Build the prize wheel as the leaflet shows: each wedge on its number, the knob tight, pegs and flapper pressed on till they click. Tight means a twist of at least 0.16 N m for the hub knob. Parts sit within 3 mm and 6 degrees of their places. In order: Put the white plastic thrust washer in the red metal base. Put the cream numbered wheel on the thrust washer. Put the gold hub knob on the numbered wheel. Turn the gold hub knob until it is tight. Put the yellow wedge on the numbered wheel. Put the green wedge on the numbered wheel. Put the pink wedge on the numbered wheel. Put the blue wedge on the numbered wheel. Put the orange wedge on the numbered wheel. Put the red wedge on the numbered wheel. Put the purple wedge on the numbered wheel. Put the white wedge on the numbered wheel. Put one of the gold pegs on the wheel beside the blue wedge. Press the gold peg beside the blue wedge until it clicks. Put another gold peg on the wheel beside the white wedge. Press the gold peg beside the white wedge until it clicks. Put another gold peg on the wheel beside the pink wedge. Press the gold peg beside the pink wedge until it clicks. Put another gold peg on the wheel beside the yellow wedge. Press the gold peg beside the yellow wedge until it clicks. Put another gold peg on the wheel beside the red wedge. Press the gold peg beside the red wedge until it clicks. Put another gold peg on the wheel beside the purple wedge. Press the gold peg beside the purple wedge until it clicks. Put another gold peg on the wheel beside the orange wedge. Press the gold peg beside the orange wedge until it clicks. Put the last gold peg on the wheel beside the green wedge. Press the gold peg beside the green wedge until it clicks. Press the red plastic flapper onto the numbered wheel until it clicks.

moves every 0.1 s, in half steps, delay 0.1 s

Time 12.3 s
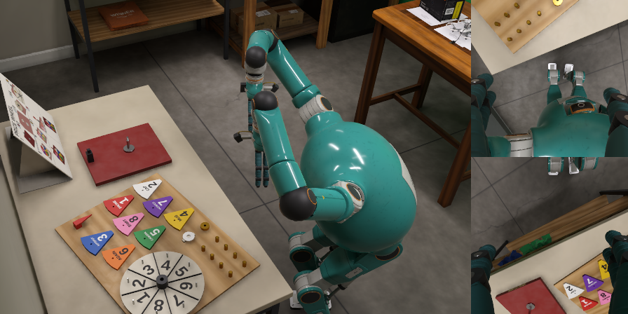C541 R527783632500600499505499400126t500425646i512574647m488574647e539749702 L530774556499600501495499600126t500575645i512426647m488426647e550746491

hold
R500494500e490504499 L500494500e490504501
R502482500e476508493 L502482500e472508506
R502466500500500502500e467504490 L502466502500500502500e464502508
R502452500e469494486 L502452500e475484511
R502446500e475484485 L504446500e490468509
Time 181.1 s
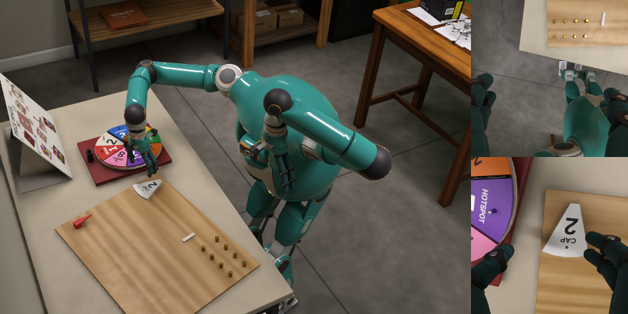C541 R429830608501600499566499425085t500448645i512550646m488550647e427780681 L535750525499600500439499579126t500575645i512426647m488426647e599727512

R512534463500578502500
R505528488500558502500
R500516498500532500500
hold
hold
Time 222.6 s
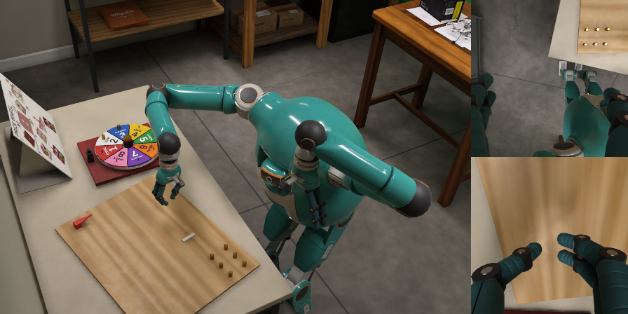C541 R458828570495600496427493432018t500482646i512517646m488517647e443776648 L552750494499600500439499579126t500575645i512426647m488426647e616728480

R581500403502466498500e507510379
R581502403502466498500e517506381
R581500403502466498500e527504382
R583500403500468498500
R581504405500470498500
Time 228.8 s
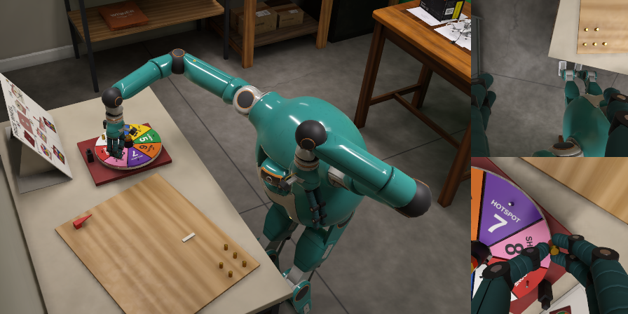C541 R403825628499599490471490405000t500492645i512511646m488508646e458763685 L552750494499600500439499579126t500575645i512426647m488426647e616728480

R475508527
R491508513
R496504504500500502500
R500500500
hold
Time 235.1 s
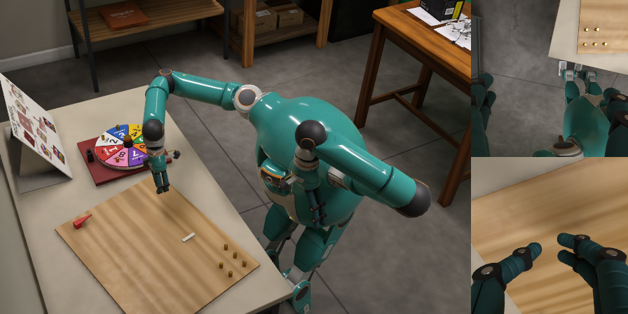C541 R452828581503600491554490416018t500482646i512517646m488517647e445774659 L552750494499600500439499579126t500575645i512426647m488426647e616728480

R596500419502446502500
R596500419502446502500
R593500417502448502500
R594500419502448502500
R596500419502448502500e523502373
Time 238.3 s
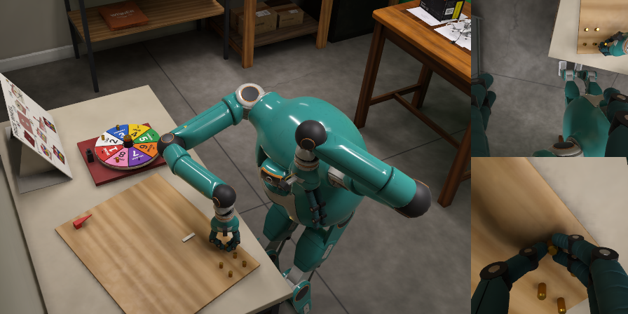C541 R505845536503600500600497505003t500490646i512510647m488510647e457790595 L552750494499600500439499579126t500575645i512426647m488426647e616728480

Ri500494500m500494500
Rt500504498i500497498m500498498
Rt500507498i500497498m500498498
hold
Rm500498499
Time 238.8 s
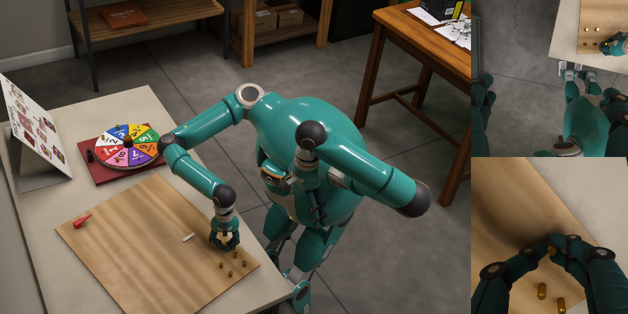C541 R505845536503600500600497505001t500490645i512509647m488508646e457790595 L552750494499600500439499579126t500575645i512426647m488426647e616728480

Ri500496498m500497499
hold
hold
R500488500
R498470502
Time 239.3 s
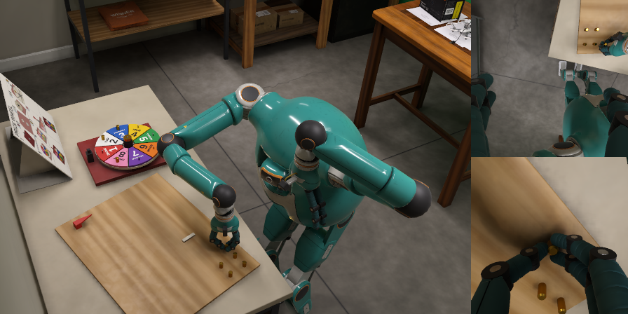C541 R505845536503600500600497505001t500491645i512510647m488508646e457790595 L552750494499600500439499579126t500575645i512426647m488426647e616728480

R493442510500504500500
R483424525500510500500
R463428556500516500500
R445442587500524500500
R434466606500532498500e450476617
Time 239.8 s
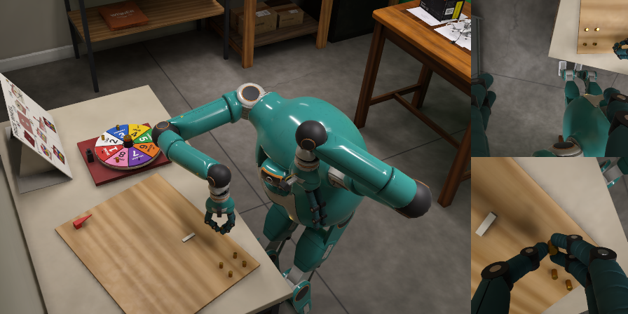C541 R497828548503600499600497493001t500491645i512510647m488508646e450781606 L552750494499600500439499579126t500575645i512426647m488426647e616728480

R430486612500538498500
R430498614500542500500
R430500614502544500500
R428500614502544498500
R430500614500544498500
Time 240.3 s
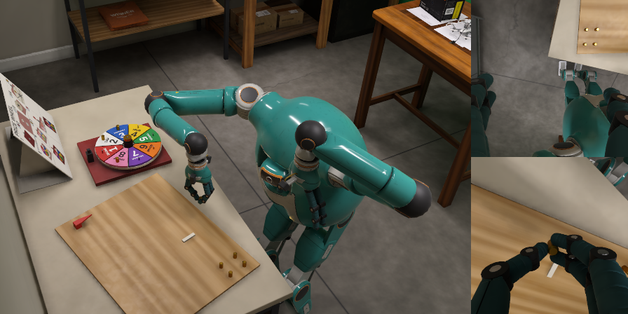C541 R480826575503600497591496459001t500491645i512510647m488507646e443778637 L552750494499600500439499579126t500575645i512426647m488426647e616728480

R430500614500544500500
R430500614502544500500
R430500614502546498500
R428500614502546500500
R428498614502544500500
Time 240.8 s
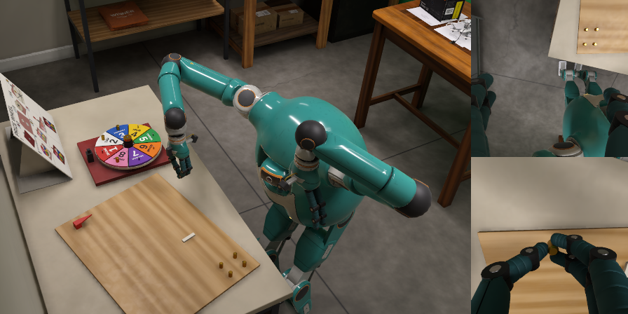C541 R462826606503600496567495426001t500491645i512510647m488507646e454764679 L552750494499600500439499579126t500575645i512426647m488426647e616728480

R428498614500544500500
R428500614500544500500
R430500614500544498500e572438534
R430498614500544498500
R430498612500544500500
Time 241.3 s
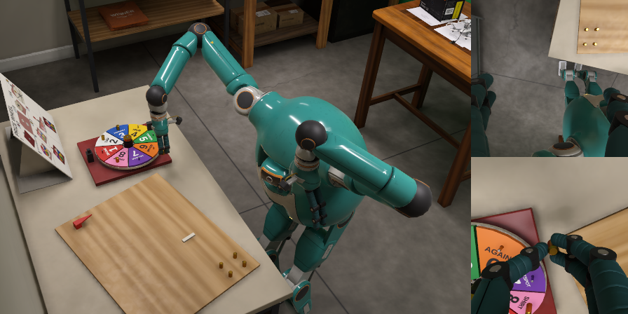C541 R440826639503600494527493404001t500491645i512510647m488507646e480740698 L552750494499600500439499579126t500575645i512426647m488426647e616727480

R432502614502544500500
R430500614502544498500
R430500614502542498500
R432500610502540500500
R439500600502534500500
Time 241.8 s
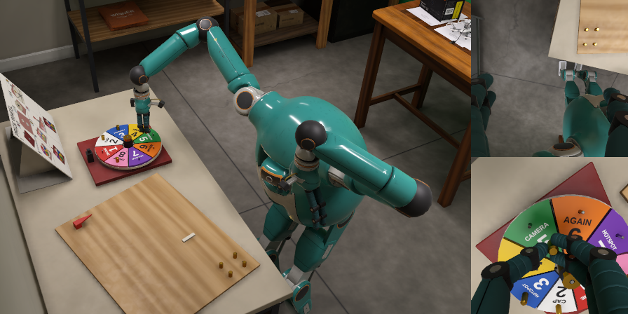C541 R423826667502600494491494401001t500491645i512510647m488507646e484737699 L552750494499600500439499579126t500575645i512426647m488426647e616727480

R449502583502526500500
R465506556502516500500
R482510533500510500500
R493508512
R498502504502502502500
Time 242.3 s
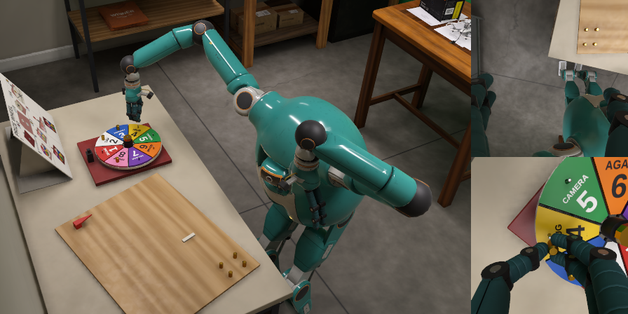C541 R413827683502600493473494404001t500491645i512510647m488507646e480740699 L552750494499600500439499579126t500575645i512426647m488426647e616727480

hold
hold
R502506498
R502512498
R502518498
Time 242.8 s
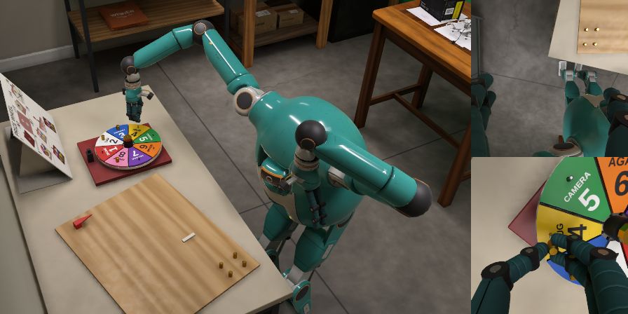C541 R413829683501600494472495404001t500491645i512510647m488507646e480741699 L552750494499600500439499579126t500575645i512426647m488426647e616727480

R502522500
R500524500
R500522500
R500518500
R500516500
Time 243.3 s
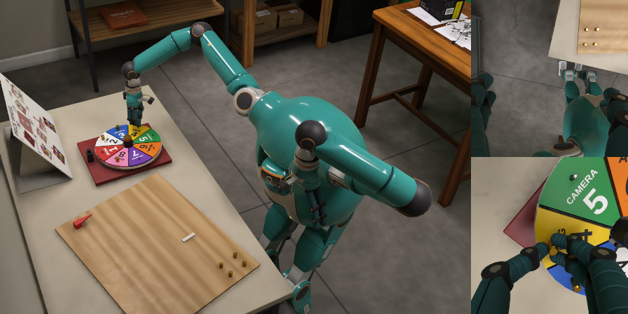C541 R413834683501600494472495404000t500491645i512509647m488507646e479742698 L552750494499600500439499579126t500575645i512426647m488426647e616727480

R500512500
hold
hold
Rt500504499i500497499m500499500
R500502498t500501500i500499500
Rt500499500i500501500m500501500
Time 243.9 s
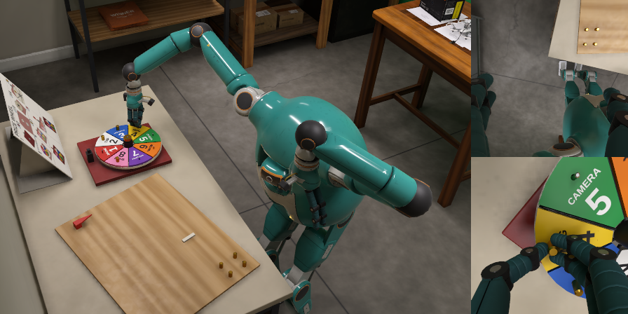C541 R413835683501600494472495404000t500491645i512509647m488507646e478743698 L552750494499600500439499579126t500575645i512426647m488426647e616727480

R500500498t500498500i500502500m500502500
Rt500497500i500504500m500504500
R500500500t500496500i500505500m500505500
Rt500493500i500508500m500510501
Ri500505500m500510501
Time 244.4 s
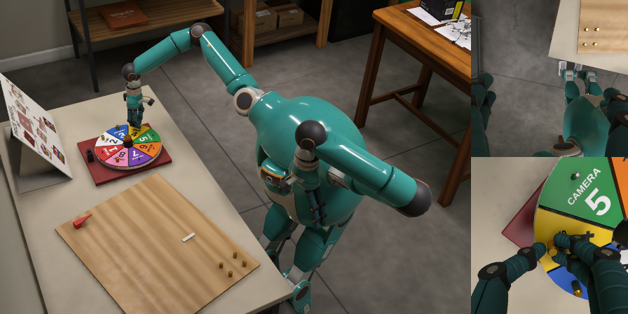C541 R413835683501600494472495404011t500486646i512515647m488512646e478743698 L552750494499600500439499579126t500575645i512426647m488426647e616727480

Rm500506501
Ri500500499m500502500
Ri500499500m500499500
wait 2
R500492500
R500484500
R500472498
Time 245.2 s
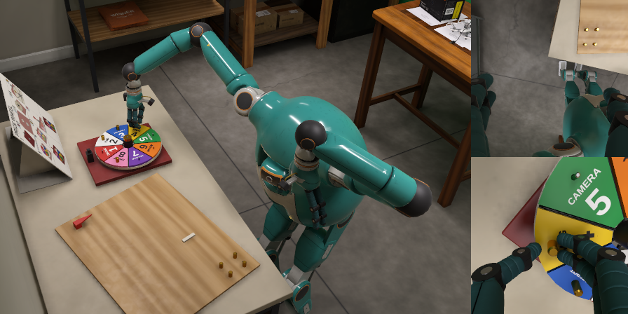C541 R413834683501600494472495404018t500482646i512517647m488517647e479742698 L552750494499600500439499579126t500575645i512426647m488426647e616727480

R500468494
R495478480
R492494468
R493514474
R495528486
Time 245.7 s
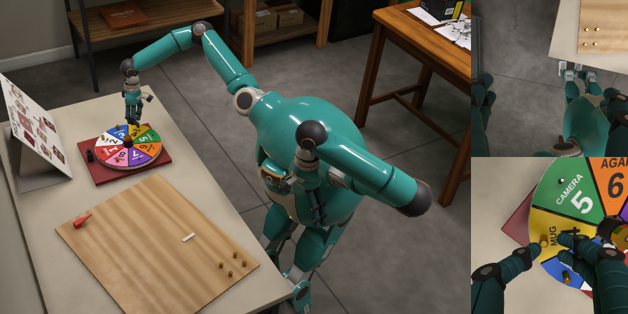C541 R413829679501600494472495404018t500482646i512517647m488517647e479741698 L552750494499600500439499579126t500575645i512426647m488426647e616727480

R498530496
R500530498
R500524500498498500500
R502522498
hold
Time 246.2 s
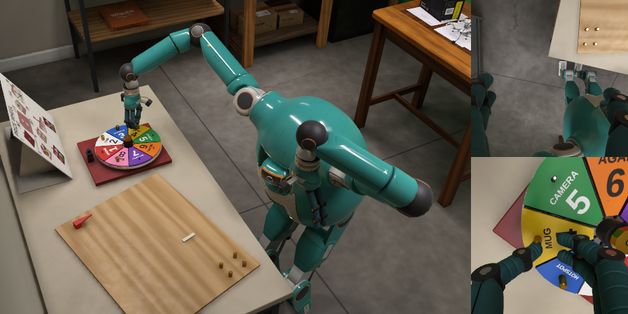C541 R412832678500600495473495404016t500483644i512517647m488517647e478743698 L553750494499600500439499579126t500575645i512426647m488426647e616727480

hold
R500508494
R503494490t500497503
R512478471
R527466448498502500500
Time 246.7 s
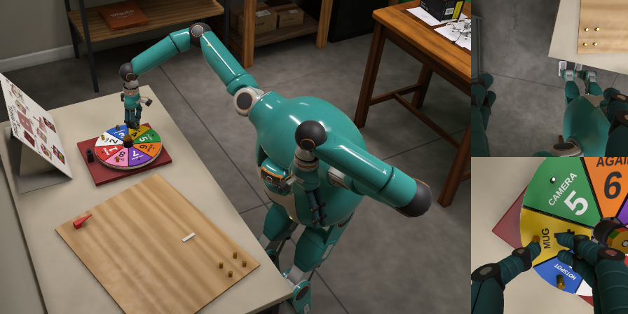C541 R412831677501600495473495404019t500481646i512517647m488517647e478743698 L552750494499600500439499579126t500575645i512426647m488426647e616727480

R544472421t500501500
R554490399500502500500t500501499
R558500389500504500500
R558500389500504500500
R558500389500504500500
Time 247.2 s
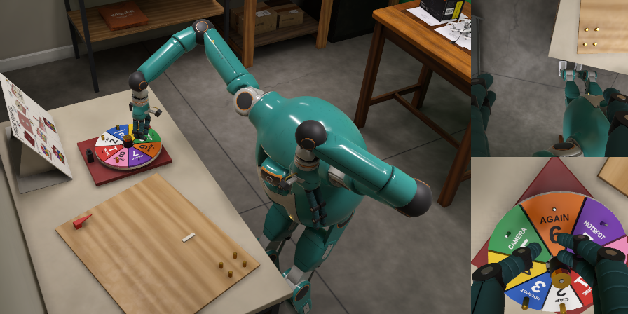C541 R427826649500600495470495405018t500482646i512517647m488517647e480740697 L552750494499600500439499579126t500575645i512426647m488426647e616727480

R560500386500506500500
R560502386500506500500
R558502389500506500500
R558500389500506500500
R558500387500506500500e425576444
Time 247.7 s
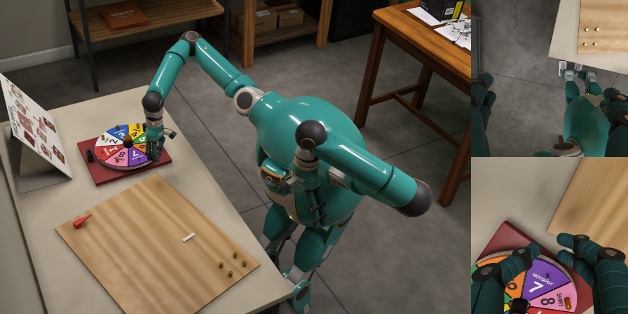C541 R443826619499600496466496406018t500482646i512517647m488517647e466753691 L552750494499600500439499579126t500575645i512426647m488426647e616727480

R558500387500506500500
R560500386500506500500
R562502388
R560502386500504500500
R560502386500506500500
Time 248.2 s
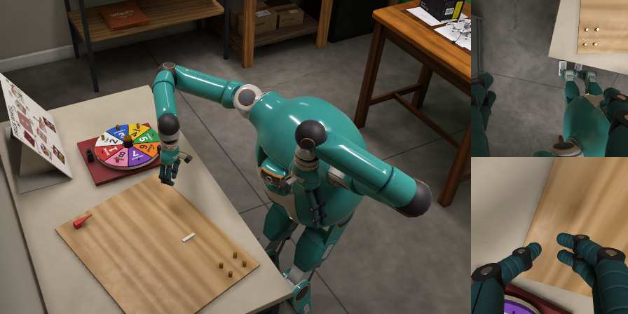C541 R458826592499600497462496407018t500482646i512517647m488517647e450769672 L552750494499600500439499579126t500575645i512426647m488426647e616727480

R560500386500506500500
R562500388500506500500e484524361
R562500388500506500500
R560500388
R558500391500504500500
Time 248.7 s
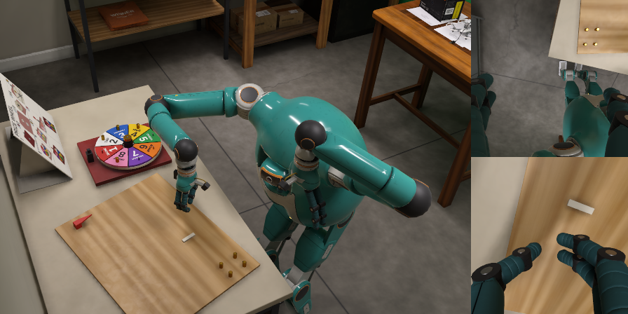C541 R476826559499600498457497410018t500482646i512517647m488517647e444780626 L552750494499600500439499579126t500575645i512426647m488426647e616728480

R553502403
R545502415498504500500
R533500442
R520498465
R507500486
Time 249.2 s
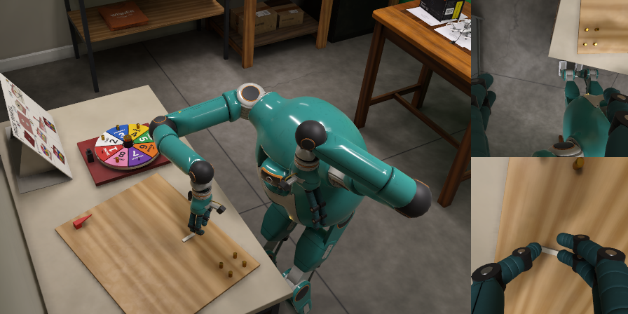C541 R486826540499600498455498411018t500482646i512517647m488517647e450781606 L552750494499600500439499579126t500575645i512426647m488426647e616728480

R502500496
hold
hold
B500501505
B501505519
B503510537
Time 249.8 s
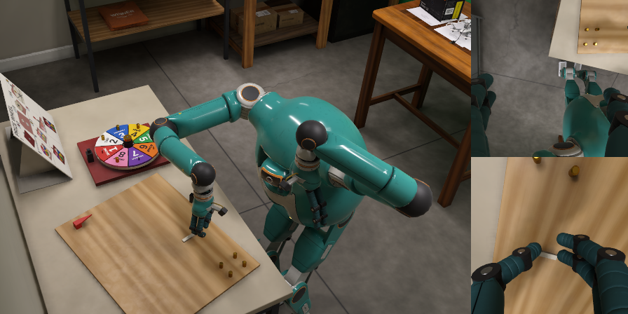C541 R487826538499600497456497410018t500482646i512517647m488517647e451781604 L554750494499600500438499579126t500575645i512426647m488426647e617728480

B504514550
B503515552
B502512541
B502506523
hold
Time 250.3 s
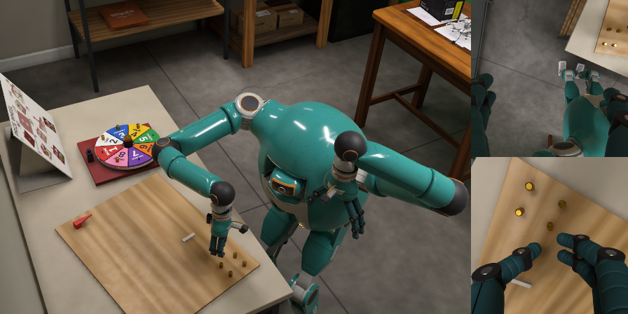C541 R502826518499600497471497404018t500482646i512517647m488517647e455781579 L575750485499600500426499568126t500575645i512426647m488426647e638728483

hold
hold
hold
hold
hold
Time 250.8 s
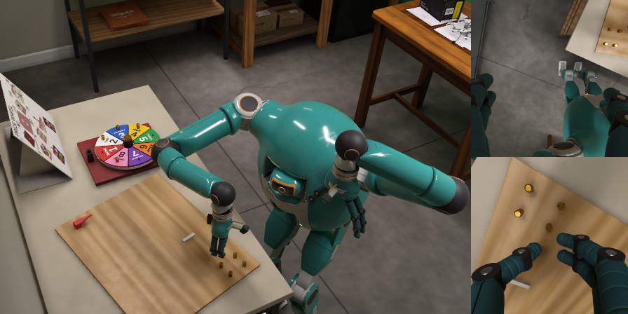C541 R502826519499600497471497404018t500482646i512517647m488517647e455781577 L575750486499600500426499568126t500575645i512426647m488426647e640728483

hold
R500508500
R502516500
R502528500
R500536502
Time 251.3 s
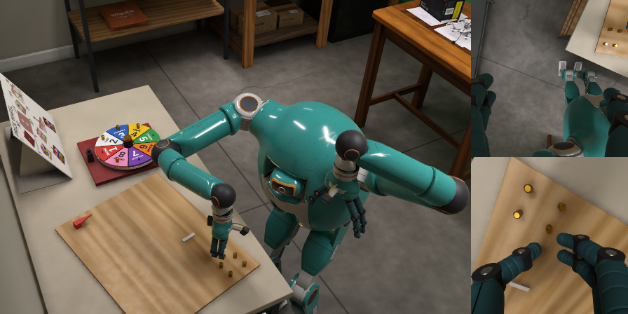C541 R502829518499600497471497404018t500482646i512517647m488517647e455782577 L575750486499600500426499568126t500575645i512426647m488426647e640728483

R500532502
R500520500500502500500
R500510500
R500504500
hold
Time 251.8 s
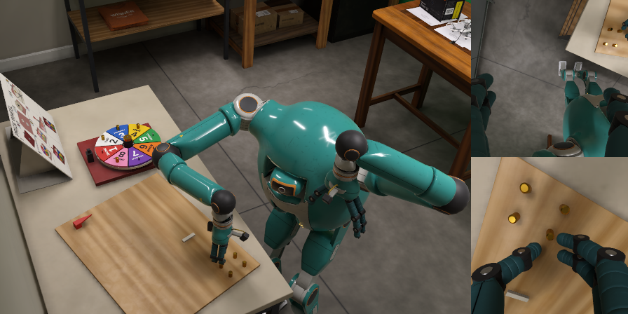C541 R502835519499600497470497405018t500482646i512517647m488517647e455786578 L575750486499600500426499568126t500575645i512426647m488426647e640728483

hold
R500510500
R500520502
R500536502500498500500
R500544500498498500500
R500540500
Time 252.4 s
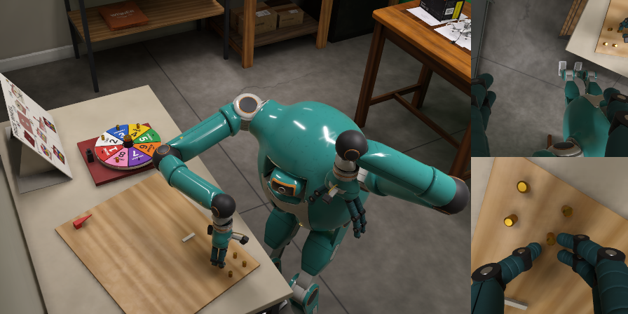C541 R502842519499600497471497404018t500482646i512517647m488517647e456790579 L575750486499600500426499568126t500575645i512426647m488426647e640728483

R500526500
R500514500
hold
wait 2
Rt500506500i500495500m500494500
hold
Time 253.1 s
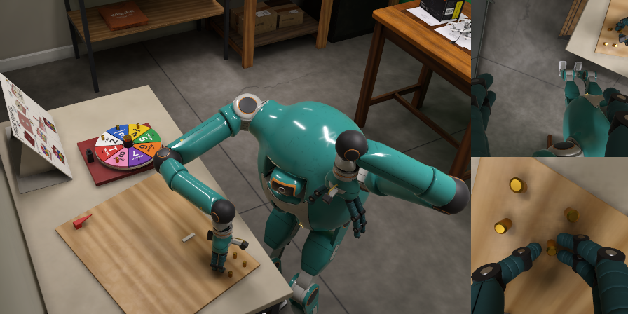C541 R502845519499600497471497404018t500482646i512517647m488517647e456792579 L575750486499600500426499568126t500575645i512426647m488426647e640728483

Rt500506500i500494500m500494500
Rt500506500i500494500m500494500
Rt500506500i500494500m500494500
Rt500506500i500494500m500494500
Rt500503498i500498498m500498498
